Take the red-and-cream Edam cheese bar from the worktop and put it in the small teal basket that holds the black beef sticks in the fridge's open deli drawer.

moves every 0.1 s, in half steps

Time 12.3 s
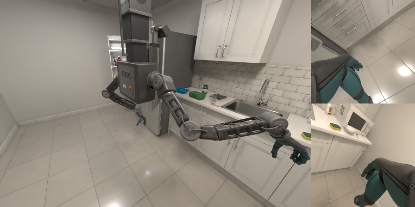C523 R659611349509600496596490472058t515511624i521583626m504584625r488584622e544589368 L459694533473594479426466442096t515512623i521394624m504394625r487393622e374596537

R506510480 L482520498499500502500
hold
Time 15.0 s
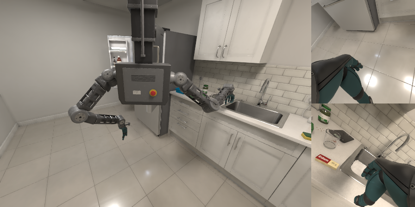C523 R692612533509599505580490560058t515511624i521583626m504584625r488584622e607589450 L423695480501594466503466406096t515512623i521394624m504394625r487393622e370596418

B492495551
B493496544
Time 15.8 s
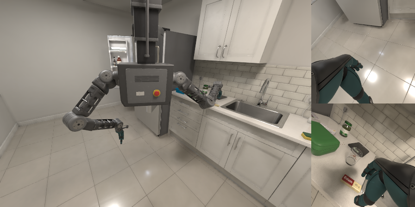C523 R678612560508599507570490571058t515511624i521583626m504584625r488584622e607589468 L420695468506594466517466408096t515512623i521394624m504394625r487393622e379596396

hold
hold
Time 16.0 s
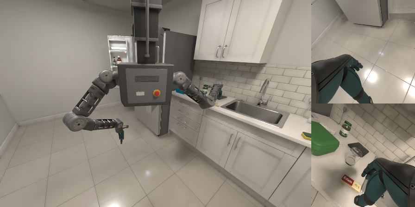C523 R678612560508599507570489571058t515511624i521583626m504584625r488584622e607589468 L420695468506594466517466408096t515512623i521394624m504394625r487393622e378596396

hold
hold
hold
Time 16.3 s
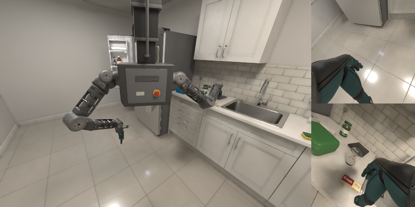C523 R678612560508599507570490571058t515511624i521583626m504584625r488584622e607589468 L420695468506594466517466408096t515512623i521394624m504394625r487393622e378596396

R512518518
R523538537500502500500
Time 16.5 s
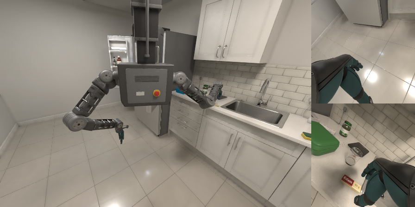C523 R679614561508599507570490571058t515511624i521583626m504584625r488584622e607589469 L420695468506594466517466408096t515512623i521394624m504394625r487393622e378596396

R531552547500504500500
R531564547
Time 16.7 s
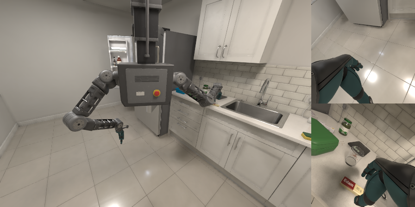C523 R683619566508599506571490570058t515511624i521583626m504584625r488584622e608586475 L420695468506594466517466408096t515512623i521394624m504394625r487393622e378596396

R524562535501502498500
R516548523501502498500
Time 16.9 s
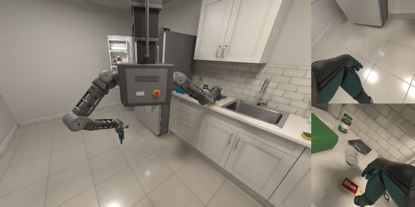C523 R685626571508599506571490569058t515511624i521583626m504584625r488584622e607585480 L420695468506594466517466408096t515512623i521394624m504394625r487393622e378596396

R507528512
R502510504
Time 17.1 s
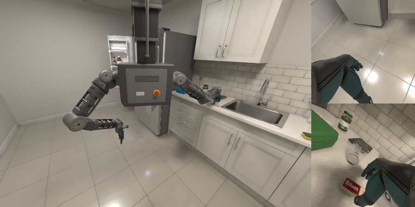C523 R686629572508599506572490569058t515511624i521583626m504584625r488584622e607585483 L420695468506594466517466408096t515512623i521394624m504394625r487393622e378596396

hold
hold
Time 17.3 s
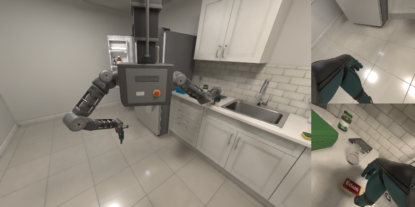C523 R687629572508599506572489569058t515511624i521583626m504584625r488584622e607585483 L420695468506594466517466408096t515512623i521394624m504394625r487393622e378596396

R498514499t500505500i500495500m500495500r500495500
R498526499
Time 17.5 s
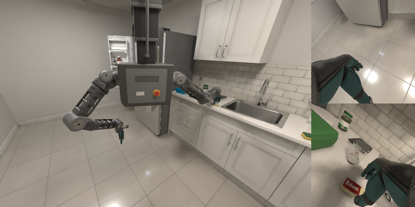C523 R687630572509599507572489569057t515511624i521583626m504584626r488584622e607585483 L420695468506594466517466408096t515512623i521394624m504394625r487393622e378596396

R498530499t500505500m500495500r500495500
R501524498500502500500t500504500i500495500m500495500r500495500
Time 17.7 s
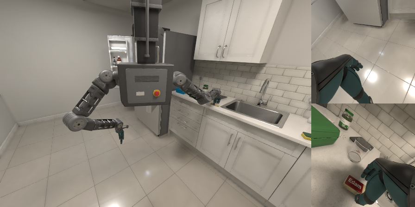C523 R686634572508599507572489569049t515515624i521579626m504579626r488579622e606586483 L420695468506594466517466408096t515512623i521394624m504394625r487393622e378596396

R501518498t500504500i500494500m500495500r500495500
R500510500t500504500m500495500r500495500
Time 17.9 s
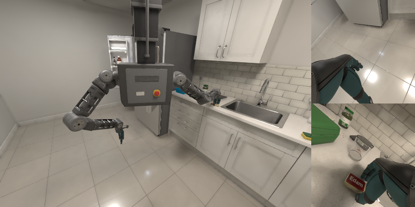C523 R686636572508599506572489568043t515517624i521575626m504576626r488576622e606586484 L420695468506594466517466408096t515512623i521394624m504394625r487393622e378596396

Rt500504500i500494500m500495500r500495500
Ri500494500m500495500r500495500
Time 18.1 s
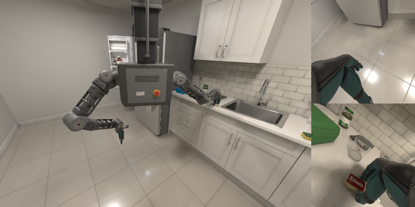C523 R686636572508599506572490568040t515517624i521572626m504573626r488573622e606586484 L420695468506594466517466408096t515512623i521394624m504394625r487393622e378596396

Rt500505500i500494500m500494500r500495500
Rt500505500i500494500m500494500r500495500
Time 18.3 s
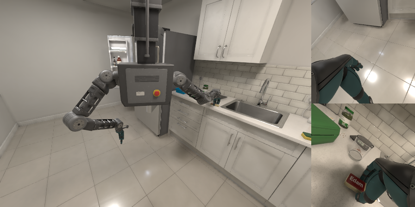C523 R686636572508599506572490568035t515519625i521568626m504569626r488570622e606586484 L420695468506594466517466408096t515512623i521394624m504394625r487393622e378596396

Rt500505500i500494500m500494500r500495500
Rt500506500i500494500m500494500r500495500
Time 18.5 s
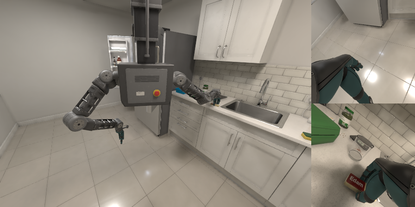C523 R686636572508599506572490568030t515520625i521565626m504566626r488567622e606586484 L420695468506594466517466408096t515512623i521394624m504394625r487393622e378596396

Rt500501500i500499500m500494500r500495500
Rt501506499i500497499m500499499r500493500
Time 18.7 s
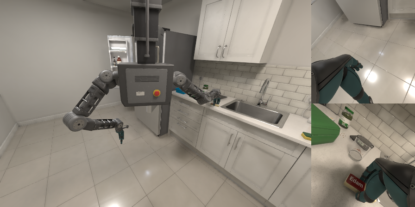C523 R686636572508599506572490568029t515520625i521564626m504564626r488564622e606586484 L420695468506594466517466408096t515512623i521394624m504394625r487393622e378596396

Rt501511498i500495498r500498499
Rt501516497i500493498m500499498r500498499
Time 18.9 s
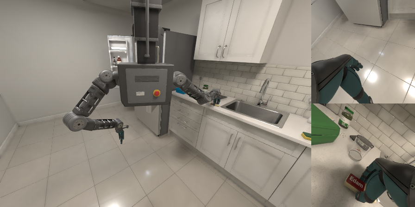C523 R687636572508599506572490568029t515520625i521563626m504564625r487563622e606586484 L421695468506594466517466408096t515512623i521394624m504394625r487393622e378596396

R498506499t500515497m500498499r500498499
Ri499493498m500497499r500498499
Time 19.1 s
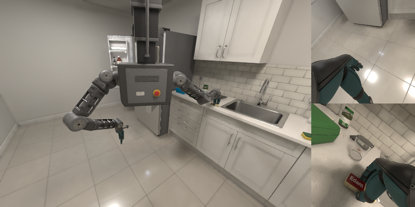C523 R686636572508599506572490568028t515521625i521563626m504564625r487563622e606586484 L420695468506594466517466408096t515512623i521394624m504394625r487393622e378596396

Ri499492498
R498502499
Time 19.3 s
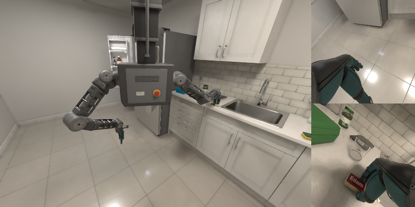C523 R686636572508599506572490568028t515521624i521563626m504564625r487563622e606586484 L420695468506594466517466408096t515512623i521394624m504394625r487393622e378596396

R498480499r501499500
R498452496
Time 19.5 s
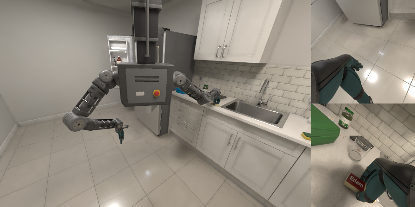C523 R686633572508599506572490568028t515521624i521563626m504564625r488564622e606586483 L420695468506594466517466408096t515512623i521394624m504394625r487393622e378596396

R490426486500498500500
R477418470500496500500
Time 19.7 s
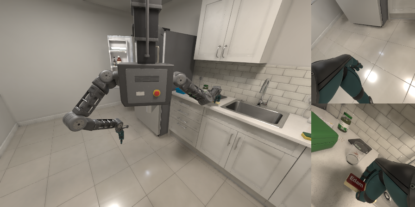C523 R685624570508599506572490569028t515521624i521563626m504564625r488564622e607586480 L420695468506594466517466408096t515512623i521394624m504394625r487393622e378596396

R457440450500496500500
R443466434499496502500
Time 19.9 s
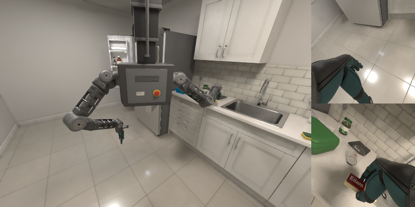C523 R679619563508599507571489570028t515521624i521563626m504564625r488564622e607588473 L420695468506594466517466408096t515512623i521394624m504394625r487393622e378596396

R437486425499496502500
R437494422500496500500
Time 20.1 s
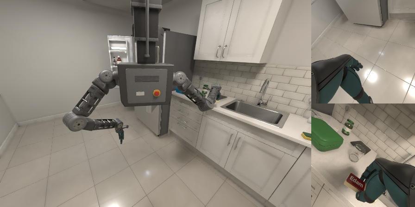C523 R673617555508599507569489571028t515521624i521563626m504564625r488564622e604593464 L420695468506594466517466408096t515512623i521394624m504394625r487393622e378596396

R436498419500496500500
R436500419499496502500
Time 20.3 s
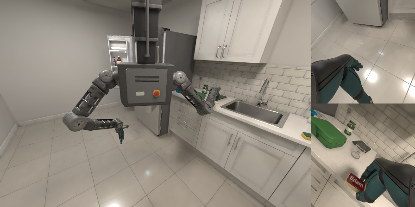C523 R666617546509599507568489572028t515521624i521563626m504564625r488564622e599598455 L420695468506594466517466408096t515512623i521394624m504394625r487393622e378596396

R435500421499496502500
R434500422499494502500e451520422
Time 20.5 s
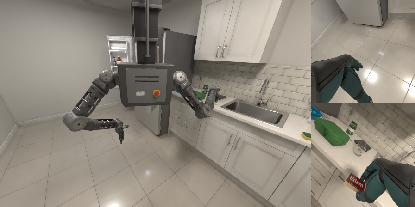C523 R659617538509599507567489573028t515521624i521563626m504564625r488564622e594601447 L420695468506594466517466408096t515512623i521394624m504394625r487393622e378596396

R434502422
R437502422499496502500
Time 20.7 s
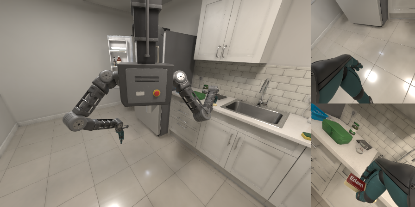C523 R652617529509599507566489574028t515521624i521563626m504564625r488564622e588603438 L420695468506594466517466408096t515512623i521394624m504394625r487393622e378596396

R437500422501496503500
R437500422501496503500
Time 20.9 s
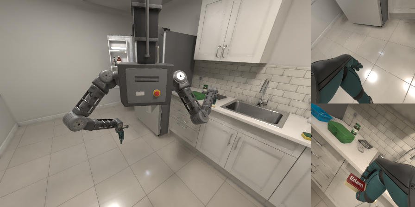C523 R645616521508599508565489575028t515521624i521563626m504564625r488564622e581604430 L420695468506594466517466408096t515512623i521394624m504394625r487393622e378596396

R443500431499496502500
R453500445499496502500
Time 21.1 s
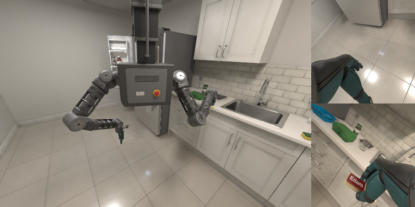C523 R639616514508599507564489576028t515521624i521563626m504564625r488564622e574604424 L420695468506594466517466408096t515512623i521394624m504394625r487393622e379596396

R474500471
R492502490r500497499
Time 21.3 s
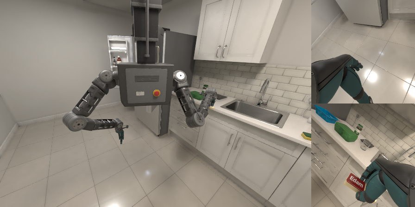C523 R636617511507599507564490576028t515521624i521563626m504564625r488564622e570604420 L420695468506594466517466408096t515512623i521394624m504394625r487393622e379596396

R500500500
hold
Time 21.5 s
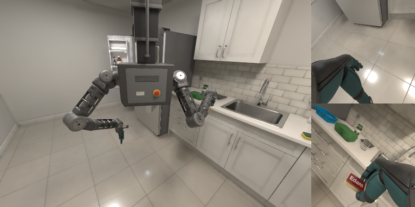C523 R637617511507599507564490576028t515521624i521563626m504564625r488564622e570604420 L420695468506594466517466408096t515512623i521394624m504394625r487393622e379596396

hold
B505502499
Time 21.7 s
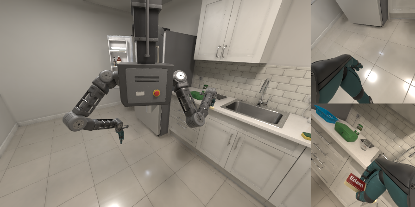C523 R636617511507599507564490576028t515521624i521563626m504564625r488564622e570604420 L420695468506594466517466408096t515512623i521394624m504394625r487393622e378596396

B513506497
B523511495
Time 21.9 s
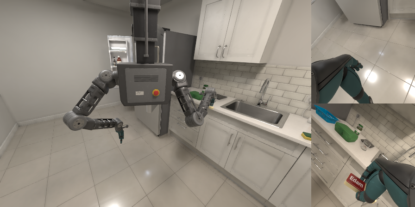C523 R635616513507599507564490576028t515521624i521563626m504564625r488564622e568604422 L419696471506594466516466407096t515512623i521394624m504394625r487393622e377596398

B532516494
B539520492
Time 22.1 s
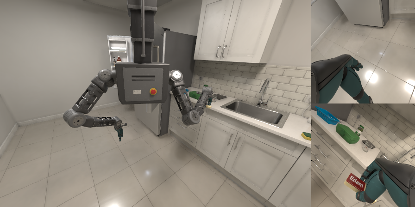C523 R630616518507599507565490575028t515521624i521563626m504564625r488564622e564604427 L414695479505594466515466407096t515512623i521394624m504394625r487393622e372596405

B546524490
B551527489
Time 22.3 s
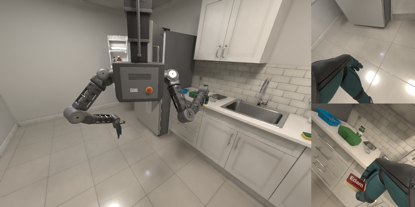C523 R624616525507599507566490574028t515521624i521563626m504564625r488564622e557604434 L407696489505594466514466407096t515512623i521394624m504394625r487393622e365596415

Rt499514497r500498499 B556529489
B558531488
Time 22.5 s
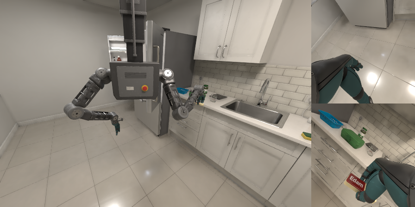C523 R617617534507599507567490573027t515521624i521563626m504564625r488564622e548604444 L399695502504594466512466407096t515512623i521394624m504394625r487393622e356596428

B559533487
B559533487
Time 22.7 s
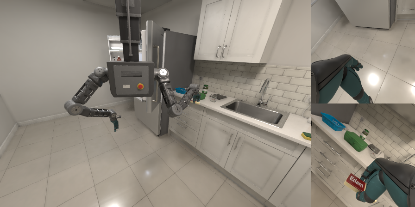C523 R609617543507599507569490572027t515521624i521563626m504564625r488564621e539604454 L390695515503594466510466407096t515512623i521394624m504394625r487393622e346596442

B557532488
B553531489
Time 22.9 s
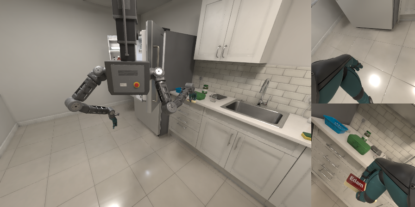C523 R602617552508599507570490571027t515521624i521563626m504564625r488564621e530604464 L383695528503594466509466406096t515512623i521394624m504394625r487393622e337596456

B549530490
B543527490
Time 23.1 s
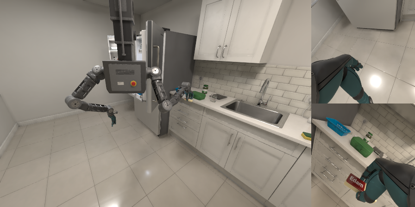C523 R595617559508599507571490570027t515521624i521563626m504564625r488564621e521604473 L376695538502594466507466406096t515512623i521394624m504394625r487393622e329596468

B537523492
B529518494
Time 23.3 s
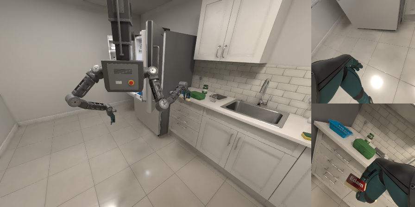C523 R590617565508599507572490569027t515521624i521563626m504564625r488564621e515604480 L371695547502594466506466406096t515512623i521394624m504394625r487393622e322596477

B521513495
B512508497
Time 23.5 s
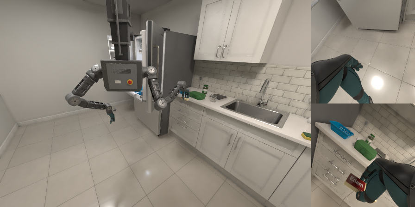C523 R588617567508599506572490568027t515521624i521563626m504564625r488564621e511604484 L368695551501594466505466406096t515512623i521394624m504394625r487393622e319596483

B505503498
B505503494
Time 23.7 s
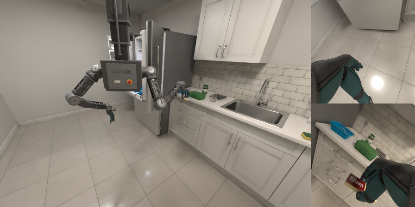C523 R588617567508599506573490568027t515521624i521563626m504564625r488564621e510604485 L368695551501594466505466406096t515512623i521394624m504394625r487393622e318596485

B510507486
B519513476
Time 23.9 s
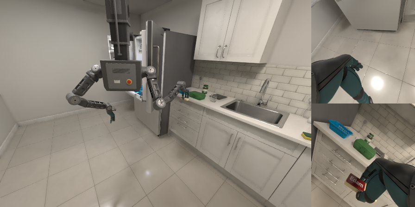C523 R587616565508599506574490566027t514521624i521563626m504564625r488564621e508604485 L367696555501594466503466406096t515512623i521394624m504394625r487393622e316596488

B527518468
B533523460
